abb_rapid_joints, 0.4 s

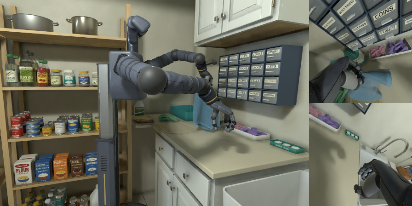R joints 67 63 -79 118 46 -65 59, 526 -251 1061, -1 0 -100, 100 6 -1, 31, tips 15 24 124, 21 70 125, 4 70 125, -13 70 122, -28 72 109. L joints 121 35 -115 107 82 -91 115, 539 194 1219, -4 -5 -100, -66 -74 7, 2, tips 15 -40 123, 21 -59 125, 4 -55 126, -13 -52 122, -28 -54 109. Torso joints 843. Base. Camera 288 -1078 1286, -9 99 -13, 100 10 1
T_ROB_R: MoveAbsJ [67.1,62.9,-79.1,117.6,45.6,-64.7,58.8], vmax, fine, tool0;
T_ROB_R: g_MoveTo 31.4;
T_ROB_R: Set_thumb [15.2,23.5,123.9];
T_ROB_R: Set_index [21.1,69.8,125.1];
T_ROB_R: Set_middle [4.3,70.2,125.0];
T_ROB_R: Set_ring [-12.6,70.0,121.8];
T_ROB_R: Set_little [-27.8,72.1,109.3];
T_ROB_L: MoveAbsJ [120.6,35.4,-114.7,106.9,81.7,-91.3,115.1], vmax, fine, tool0;
T_ROB_L: g_MoveTo 2.4;
T_ROB_L: Set_thumb [15.3,-39.7,123.2];
T_ROB_L: Set_index [20.9,-58.8,124.8];
T_ROB_L: Set_middle [4.3,-55.4,126.3];
T_ROB_L: Set_ring [-12.7,-51.9,122.0];
T_ROB_L: Set_little [-27.6,-53.8,109.4];
Set_torso [843.2];
Set_base [0.0,0.0,0.0];

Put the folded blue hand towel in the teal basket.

T_ROB_R: g_MoveTo 31.3;
T_ROB_R: Set_thumb [15.1,23.2,123.9];
T_ROB_R: Set_index [21.3,69.9,124.9];
T_ROB_R: Set_middle [4.3,70.1,125.0];
T_ROB_R: Set_ring [-12.4,70.3,121.9];
T_ROB_R: Set_little [-27.4,72.7,108.9];
T_ROB_L: MoveAbsJ [122.4,42.4,-115.7,111.5,80.7,-94.0,116.1], vmax, fine, tool0;
T_ROB_L: g_MoveTo 0.0;
T_ROB_L: Set_thumb [16.7,-50.6,119.1];
T_ROB_L: Set_index [20.6,-53.1,122.8];
T_ROB_L: Set_middle [4.3,-50.1,123.3];
T_ROB_L: Set_ring [-12.6,-52.3,121.8];
T_ROB_L: Set_little [-27.6,-54.4,109.4];
